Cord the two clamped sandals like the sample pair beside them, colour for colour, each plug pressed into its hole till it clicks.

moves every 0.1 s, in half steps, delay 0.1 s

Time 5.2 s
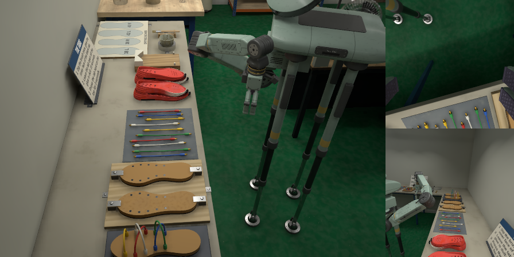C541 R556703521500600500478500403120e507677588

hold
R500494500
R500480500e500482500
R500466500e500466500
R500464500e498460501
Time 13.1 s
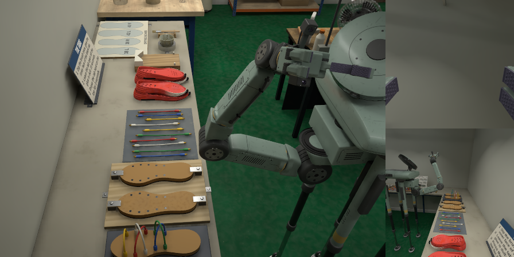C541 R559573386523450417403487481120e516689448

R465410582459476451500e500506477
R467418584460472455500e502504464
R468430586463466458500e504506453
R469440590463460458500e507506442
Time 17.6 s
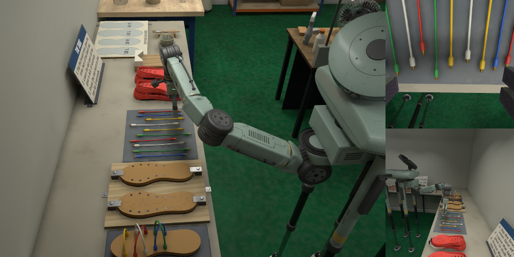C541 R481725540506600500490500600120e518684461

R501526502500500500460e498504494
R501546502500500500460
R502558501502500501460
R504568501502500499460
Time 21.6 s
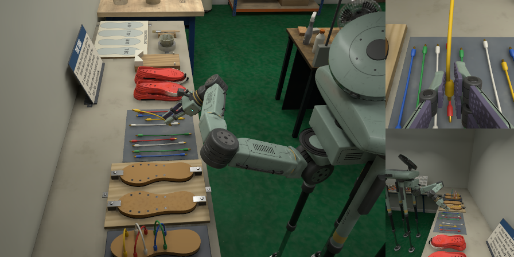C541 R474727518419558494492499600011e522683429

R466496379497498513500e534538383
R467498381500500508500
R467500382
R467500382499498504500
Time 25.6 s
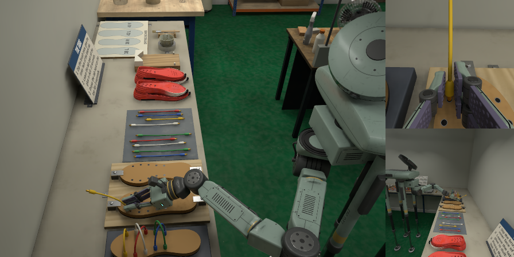C541 R449740426409541492491499600011e571710370

R513506501
hold
R502506499
R499506498
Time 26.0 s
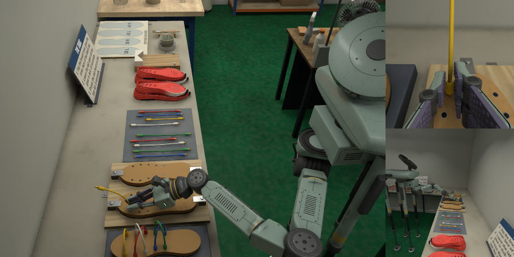C541 R451740426409541492491498600011e572710369

hold
hold
hold
hold
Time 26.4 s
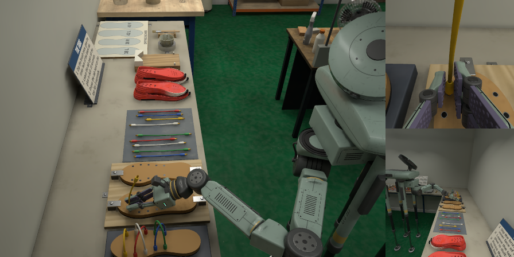C541 R451740426409542492491498600010e572710369

hold
hold
hold
hold
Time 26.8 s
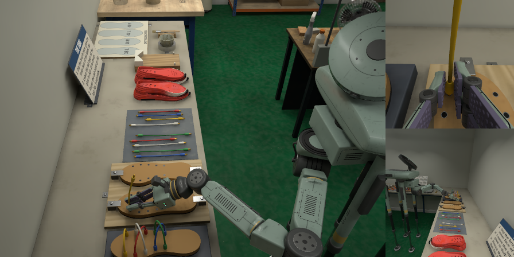C541 R451740426409542492491498600010e572710369

hold
hold
hold
hold
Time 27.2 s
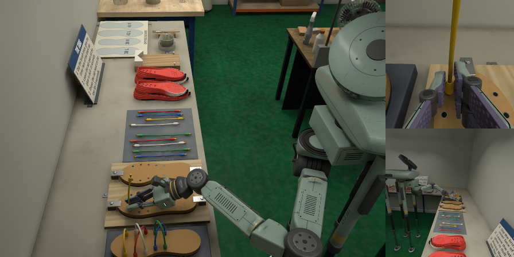C541 R451740426409542492491498600010e572710369

hold
R499510498
R499514498
R499518498
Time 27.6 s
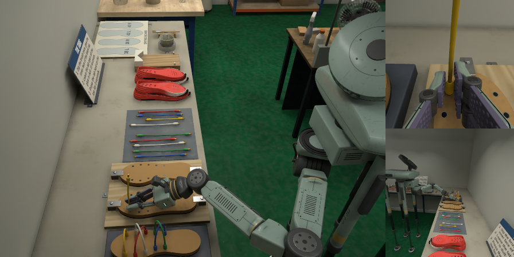C541 R451741426409542492491498600010e572710369

R499524498
R499528498
R499532496
hold
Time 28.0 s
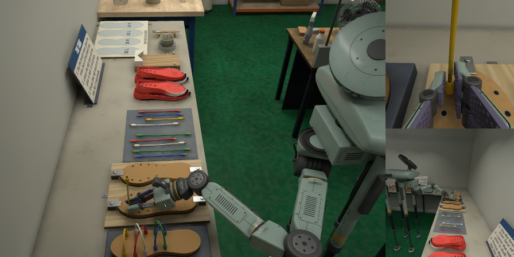C541 R451742426409540492491499600011e572713369

R499522498
R499512498
R500504500
R500500500
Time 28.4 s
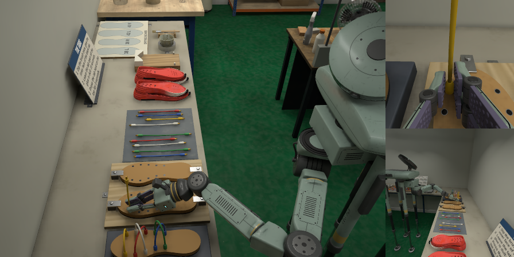C541 R451742426409541492491498600010e572712369

R500496500
hold
hold
R500496500501500502510
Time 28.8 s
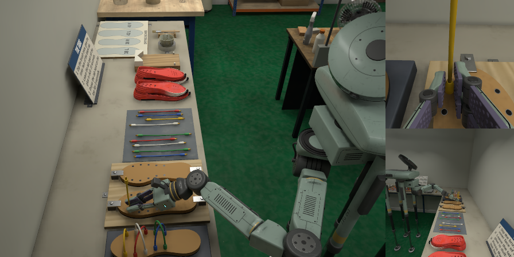C541 R451742426410543492491498600010e572711369

R500496500501500502509
R502500499
hold
R506500500499500498500
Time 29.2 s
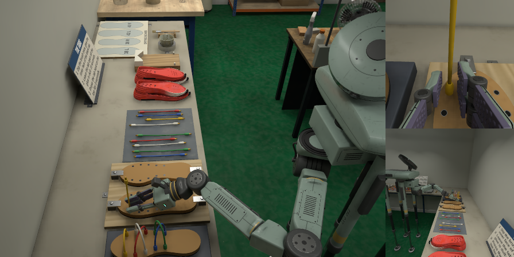C541 R451742426410542492491498600020e572711369

R517494501500500494500
R532486503503498489500
R546478508506496484500
R548472507516488475500
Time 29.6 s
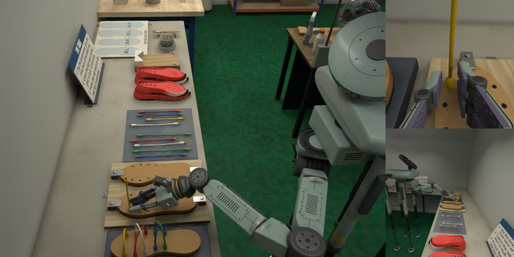C541 R456740427412547492490497599020e575704369

R536470502532476464500
R523468502546462458500
R515468502555454458500
R511468503559444465506e466478518
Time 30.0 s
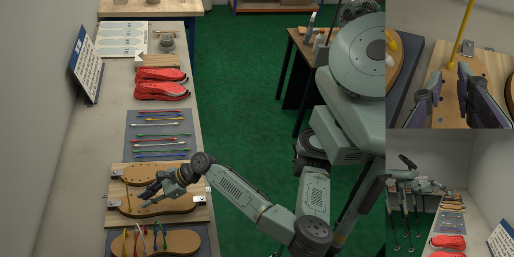C541 R463733427429570491466477591020e572694372

R509470502559436479500e475488513
R509470502557430490500e487496506
R508472500555426497500e491500505
R504474501555426503500e499508498
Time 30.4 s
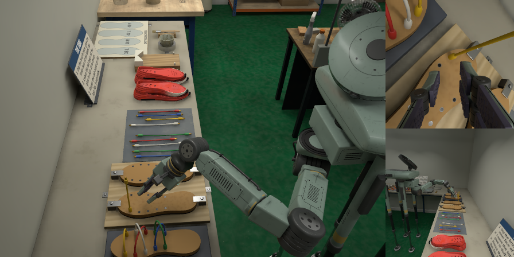C541 R465726428443582495426452547026e568693374

R501478502557432511500e511522489
R498478501562436522500e524540481
R494478500565442532500e533558476
R492480500565446538500e535576476
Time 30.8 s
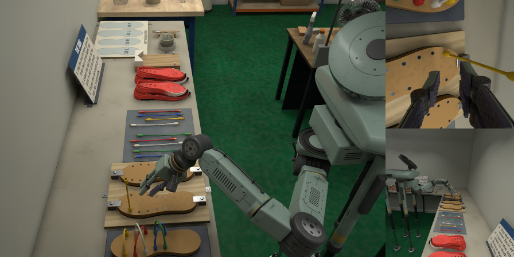C541 R465721428435576501426436482026e573701370

R492480500565448540500e530584481
R492478500565446540500
R491478498565446540500
R492482500564452542500
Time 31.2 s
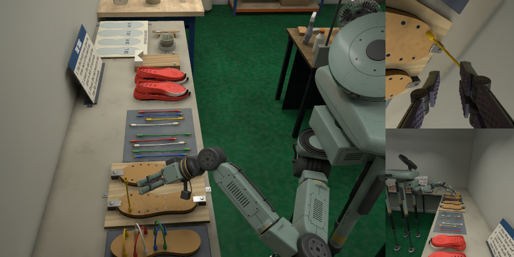C541 R464716428414551501464441427026e576720368

R492490500562460545500
R492496500560470550500
R492502500554482553500e516660551
R494504502543490548500
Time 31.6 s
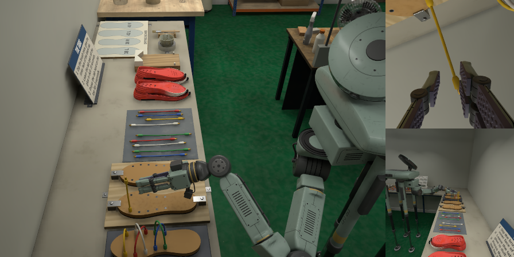C541 R462714428402520493502476403026e576750375

R496506501531494537500
R496506501517496522500
R498504501507498510500
hold
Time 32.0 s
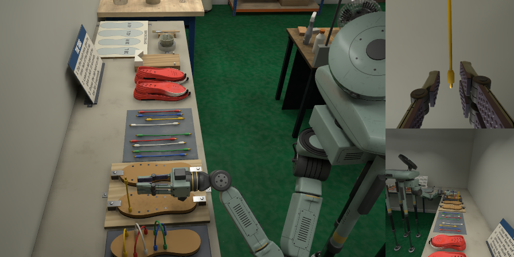C541 R461715428400498491509497400026e579768385

hold
hold
hold
R478498496501500498500
R457498493
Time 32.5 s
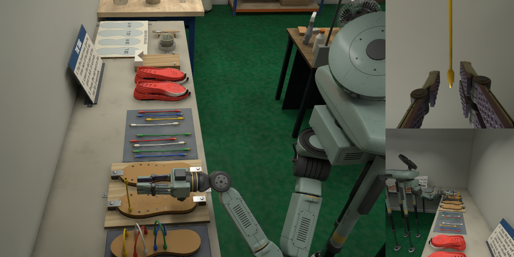C541 R459715427400498491509498400026e577767385

R455498496e469482500
R466500497e477486500
R481500497
hold
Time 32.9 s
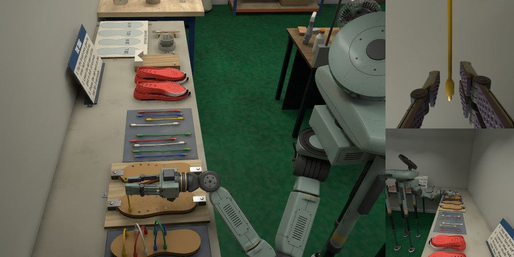C541 R452715426400498491509498400026e572764385

hold
R502498499500500500474
R500500500
R500500500
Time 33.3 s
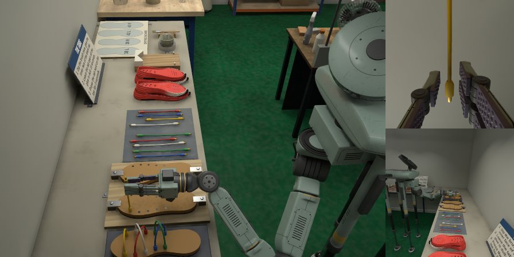C541 R452715426400498491509498400019e572764385

hold
hold
hold
hold
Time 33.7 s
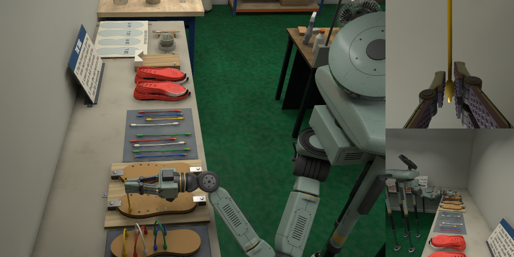C541 R452715426400498491509498400010e572764385

hold
hold
hold
R500502506484500496500
R500506515466500491500
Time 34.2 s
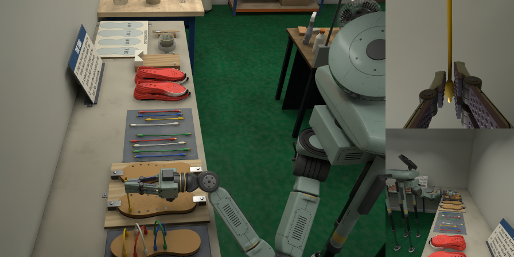C541 R452715427400499491509493401010e572763384

R498510523444502486500e491426461
R496514530424502482500e485396452
R497516532413504479500e479376456
R497516534411508477500e480368464
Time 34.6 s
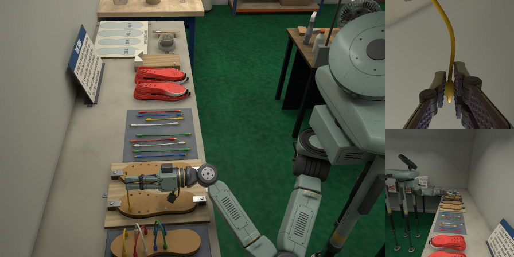C541 R451717433401506491504444418010e569743375

R498518532411510477500e479366477
R497520528413512479500e479366491
R495522526413514479500e480364502
R497520526413516479500e479366514
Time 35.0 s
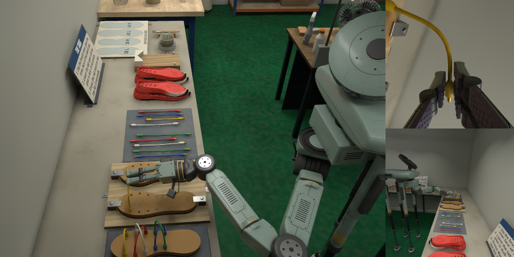C541 R450722439402517491486405472010e565714372

R497518519414518481500e487366522
R496516516414520481500e489366534
R497514511413522479500e491400534
R496514509413524479500e493448521
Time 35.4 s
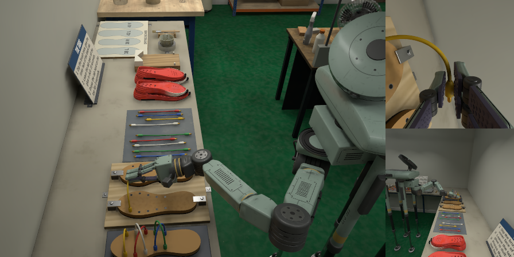C541 R450725443404526491473412538010e562688378

R496516507416528480500e494486508
R495516505417530479500e493500504
R488520501416532480500e488510503
R481526497418532481500e485514504
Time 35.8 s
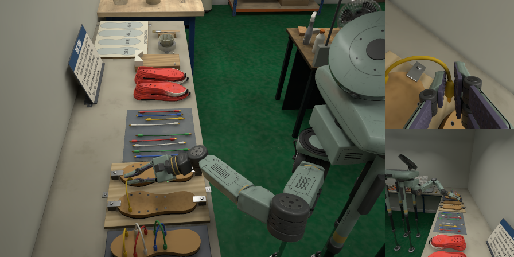C541 R448729444407536492476458587010e560687380

R479534493431528484500e484518502
R483538492449522487500e485508506
R492532494469514492500e493500504
R502522499487506497500
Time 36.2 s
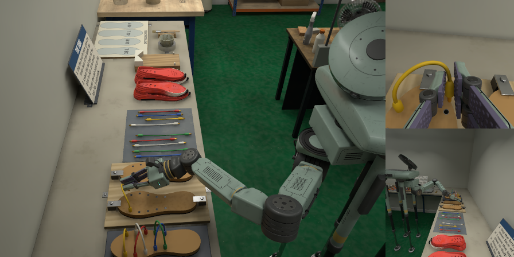C541 R444737443410542492490497599010e557689381

R504512501
R502504499
hold
hold
R504504499
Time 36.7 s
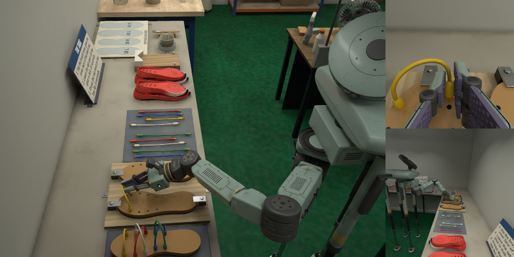C541 R445738443410542492490499600010e557689381

R506510500
R504512499
R500510500
R500508500
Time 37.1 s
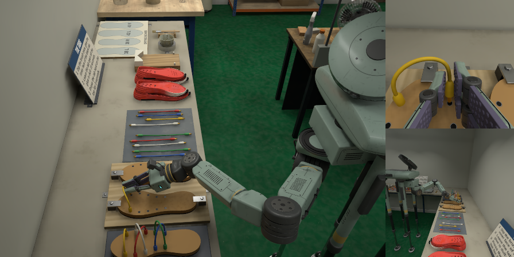C541 R446740442410542492490499600010e557691380

R504508501
R506506500
R508504500
R513504501
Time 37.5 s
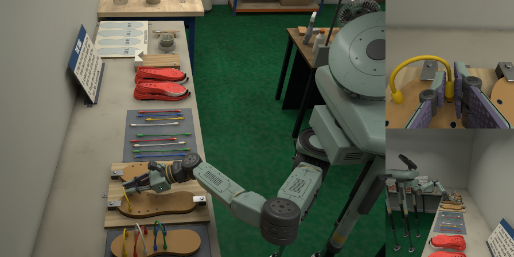C541 R446741443409541492490498600010e557691380

R515504500
R515504500
R512506499
hold
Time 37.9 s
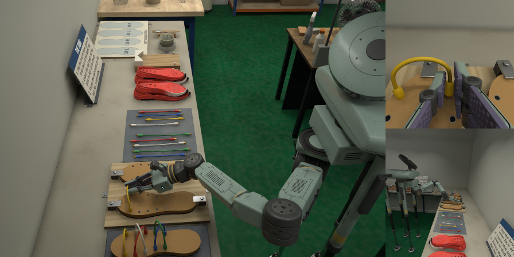C541 R448740443409541492490498600010e558691379

R501508498
hold
hold
R499510496
R499514496
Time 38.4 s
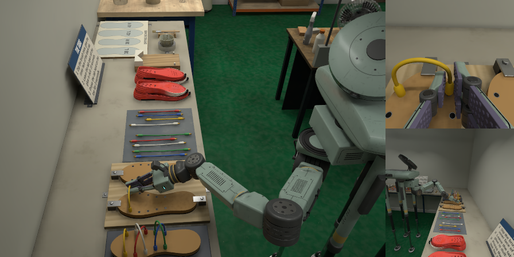C541 R449741443409541492491498600010e558691379

R499520496
R499522496
R499528496
R497532497
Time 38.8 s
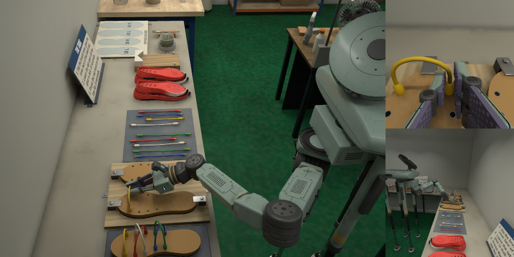C541 R449742443409540492491498600010e558693379

hold
hold
R499512496
R499504498
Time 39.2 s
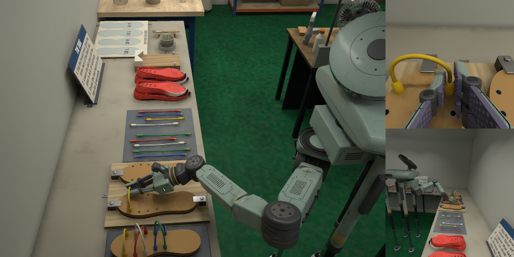C541 R449743443409540492491498600010e557693379

R499498498
R499496498
hold
hold
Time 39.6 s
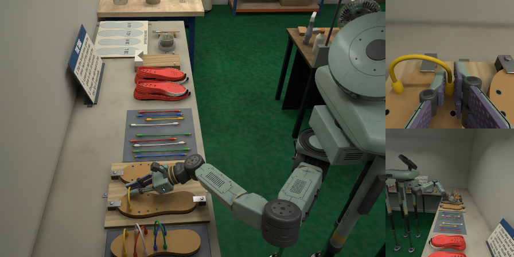C541 R448743443410542492490498600010e558692379

hold
R501496498498500501510
hold
hold
hold
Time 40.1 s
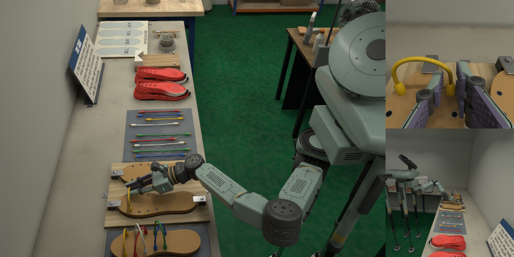C541 R449742443410542492490499600020e558691379

hold
R511496501501500496500
R523492502503500487500
R538484508502500477500e518470499
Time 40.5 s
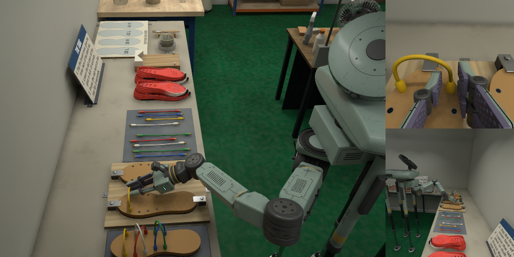C541 R451741443412546492490499600020e559688379

R547478518503500468504e512486499
R538476539503500458500e483492513
R524476562503500449500e445500534
R516484587504502453500e421508551
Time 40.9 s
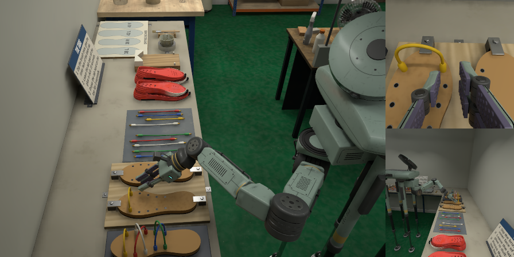C541 R459736451429570493490499599024e556686382

R515492600504502463500e420496564
R518498601503500472500
R520498602502500477500
R520500602500500479500e429516572
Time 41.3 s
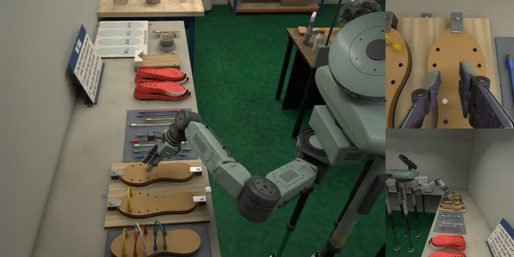C541 R463735473447585496490499600024e540685397

R518502601501500481500e432524575
R518504601502500479500e442510581
R520500600502500479500e451498584
R520500600503500481500e456498587
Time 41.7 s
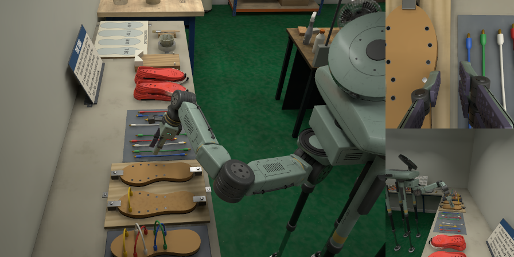C541 R467735495462592497490500600024e526688414

R520502602503500481500e459502592
R520502600500500479500e466506593
R520500602502500479500e470506600
R520500600503500481500e477508596
